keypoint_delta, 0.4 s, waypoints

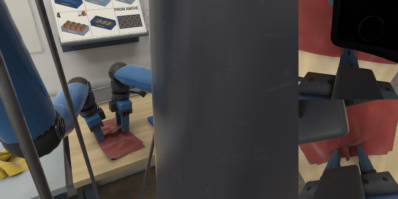R -132 465 667, -6 100 -4, -50 0 87, 44. L -215 482 616, 14 99 8, 50 0 -86, 3. Base. Camera 500, -2 47 88, 100 5 0

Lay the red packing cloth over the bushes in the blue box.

R514494507 L501500501497499503501500495 B500500500
